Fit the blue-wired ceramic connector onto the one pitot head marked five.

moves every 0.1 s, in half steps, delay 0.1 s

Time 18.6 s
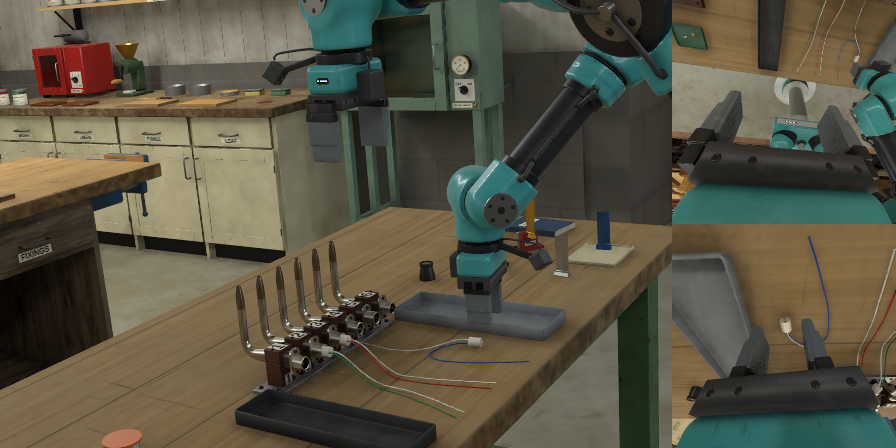C515 R548641605500600500457500410042 L500560548500600500559500581094

hold
hold
hold
R501508502500500500483
R501518502
R503530501500498500500
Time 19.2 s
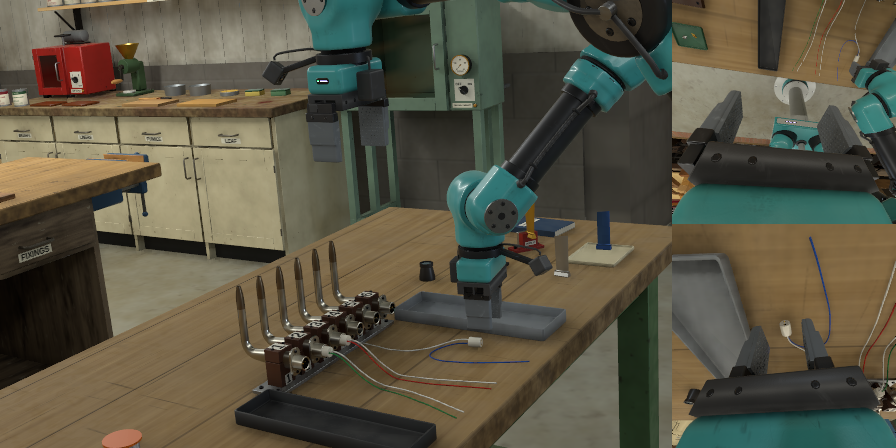C515 R548643605500600500457500410042 L500560548500600500559500581094

R502536499
R502536499
R500530500
R501522502
R500514500
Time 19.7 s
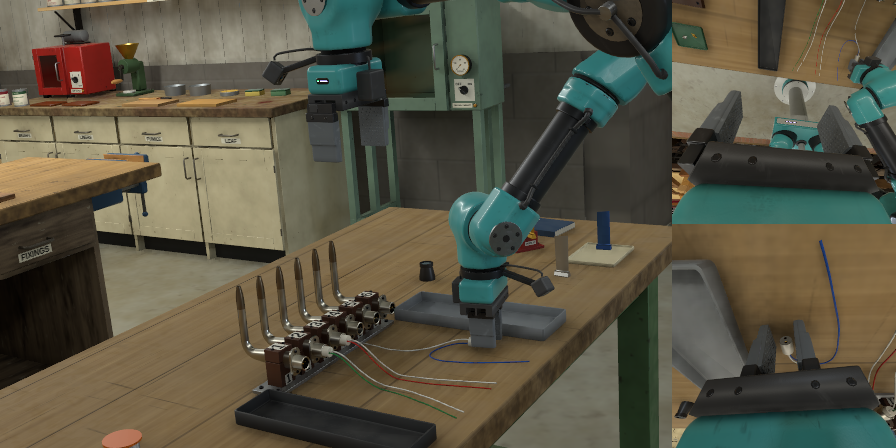C515 R549652605500600500458500409025 L500560548500600500559500581094

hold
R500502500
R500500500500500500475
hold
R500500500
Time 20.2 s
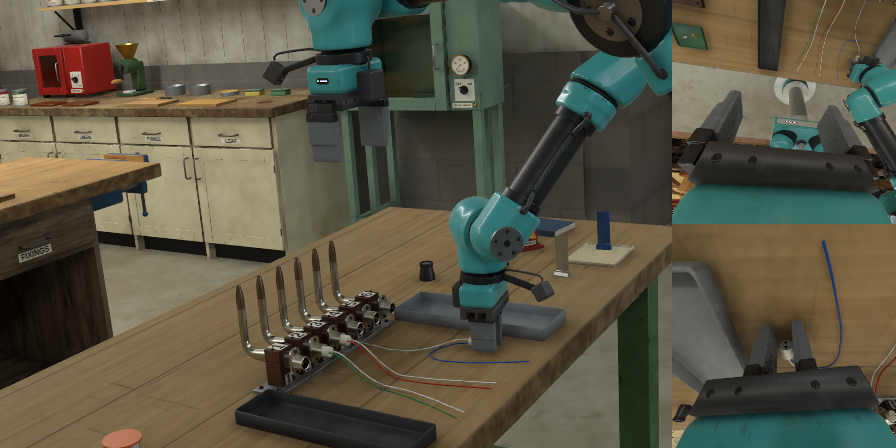C515 R549653605500600500458500409017 L500560548500600500559500581094

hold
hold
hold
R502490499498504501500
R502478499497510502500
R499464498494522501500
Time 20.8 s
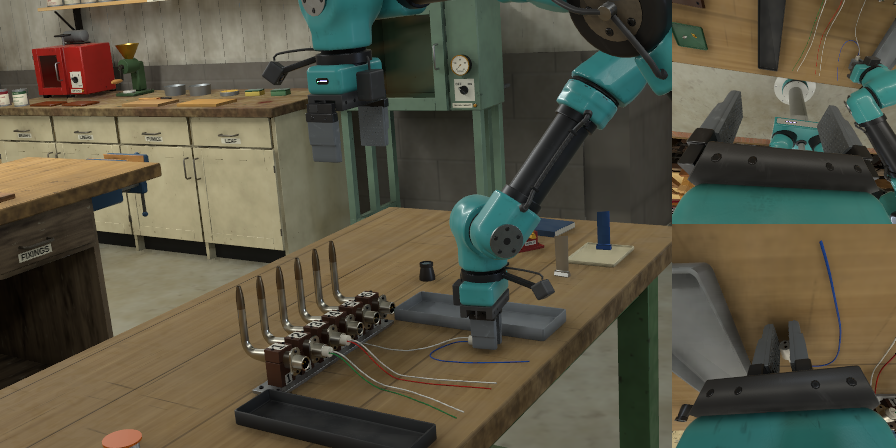C515 R549651605499600499456499410015 L500560548500600500559500581094

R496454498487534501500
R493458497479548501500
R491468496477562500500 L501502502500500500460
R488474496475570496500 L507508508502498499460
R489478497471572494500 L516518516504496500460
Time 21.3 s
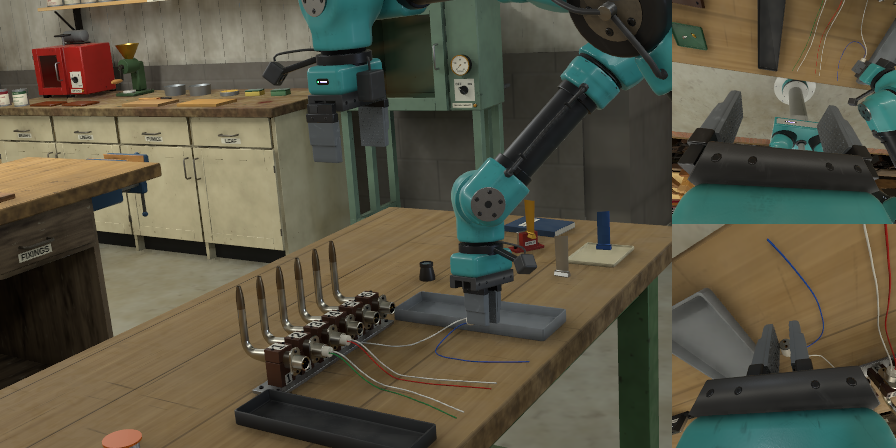C515 R547641604495599485423487438016 L501560549500600500559500581089

R489480497469570491500 L527532530508494498460
R488478496468568486500 L539542542511492496465
R488478496466566483500 L547550547513490495500
R489480497465566481500 L550552549513490495500
R489478497466566478500 L550556552513490495500
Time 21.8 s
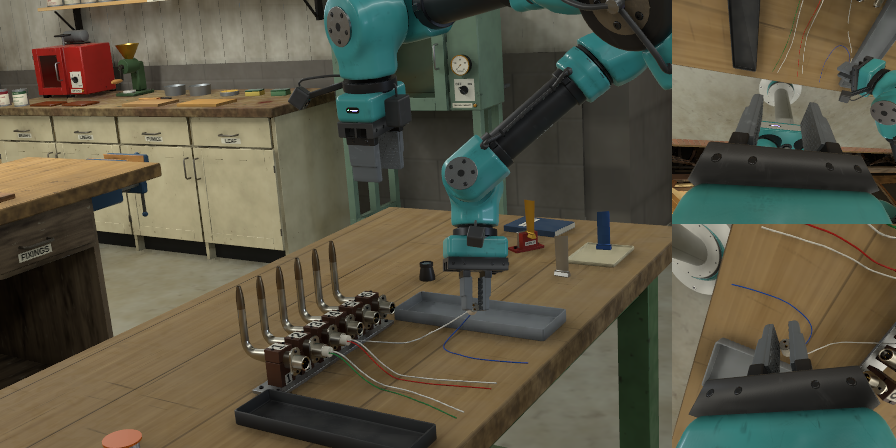C515 R544636603489592461401489503015 L510571559503600509553490585044

R489478497466564474500 L550556552513490495500
R489478497464562470500 L550554552513490495500
R489478497463560469500 L549552550513490495500
R490476499462558467500 L550554552515490494500
R490478499462554464500 L549554550515490494500
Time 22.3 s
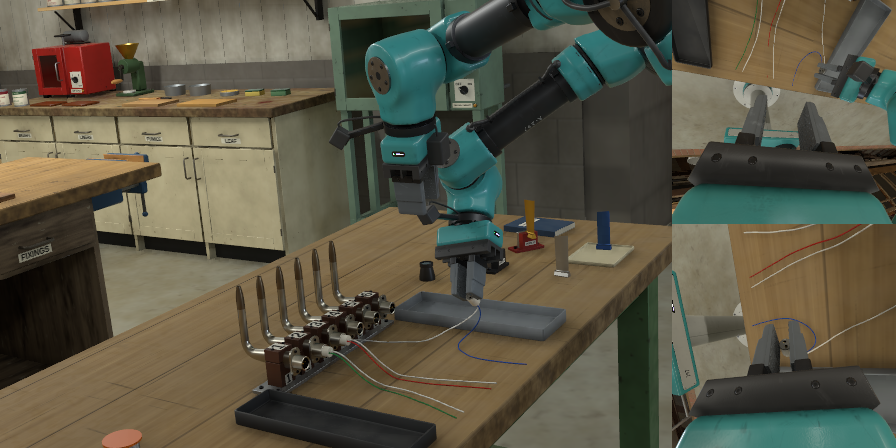C515 R541630603483579441421525556015 L523586573506597521544478587040

R489478497459554459500 L550556552514490492500
R489476497460552456500 L550554552512490493500
R490476499459548455500 L550554552512490493500
R490476499459544455500 L549554550514490492500
R490478499459540455500 L548550549514492492500
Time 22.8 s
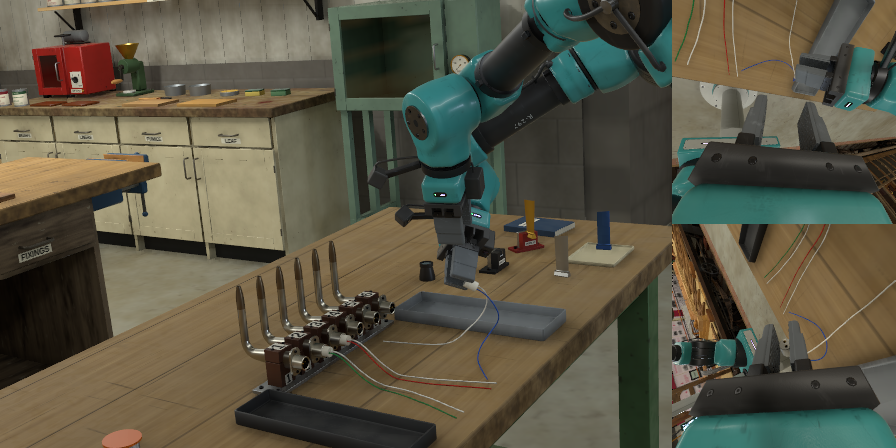C515 R538623602478561424473571565015 L537601587510594534533465588040

R489478497462536455500 L544546546512492493500
R493486500471526464500 L532536534509494495500
R496490500481516476500 L521524520505496497500
R498494501491508489500 L511510510
R500498500496502498500 L502502503
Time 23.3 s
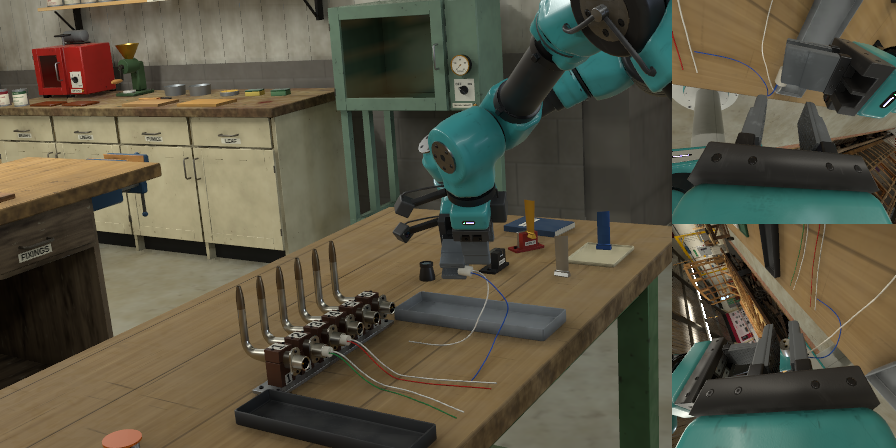C515 R536619602475547416513588546015 L546611596512590542526457586040

hold
hold
R500500500
L500502500500500500487
L500508500501506502500
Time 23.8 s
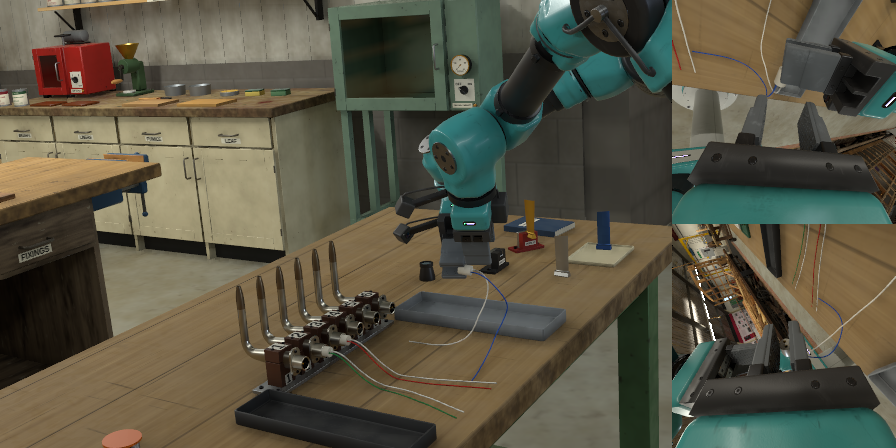C515 R536619602475547415513588545015 L546611596512590542526456586040

L498516501503514505500
L497526502503522510500
L498534504503526512500
L501534506503520510500
L502528508501510506500
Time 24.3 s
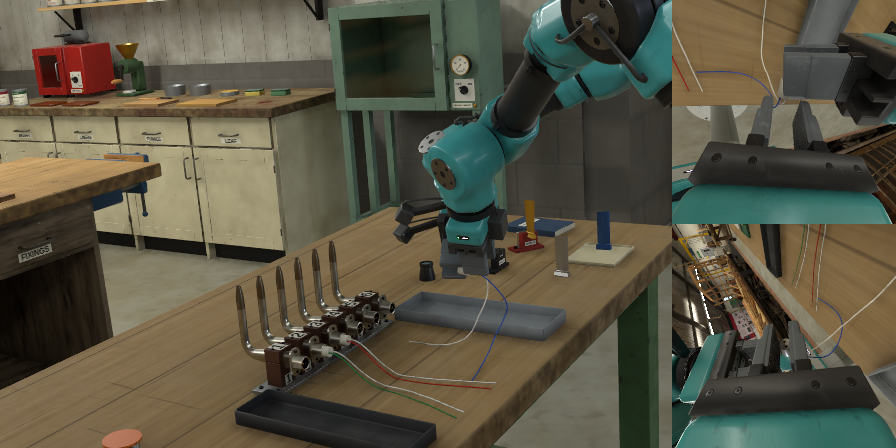C515 R536619602475547415513588545015 L545617597513590542543457579027

L501518506
L501510506
hold
L501502502
L500500500500500500473
